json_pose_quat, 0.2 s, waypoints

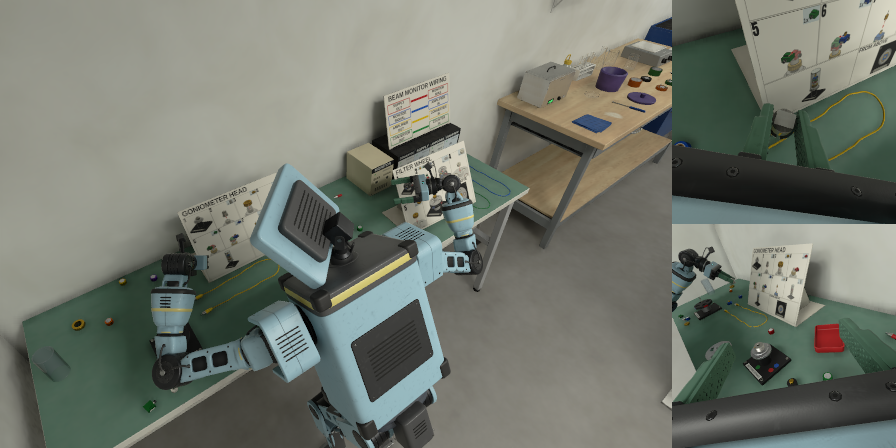R 360 -439 268, 60 78 -19, 79 -61 -1, 110. L 575 296 162, 57 -43 -70, -60 -80 0, 23. Base. Camera -503 471 1236, 60 -43 -68, -59 -81 -1
{"right": {"position": [0.360, -0.439, 0.268], "rotation": [0.281, -0.695, -0.338, -0.569], "gripper": 0.110}, "left": {"position": [0.575, 0.296, 0.162], "rotation": [0.121, 0.876, -0.291, 0.365], "gripper": 0.023}, "base": [0.000, 0.000, 0.000]}

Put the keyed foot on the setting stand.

{"right": {"position": [0.360, -0.439, 0.269]}, "left": {"position": [0.573, 0.290, 0.165], "rotation": [0.123, 0.876, -0.292, 0.365], "gripper": 0.012}, "base": [0.000, 0.000, 0.001]}
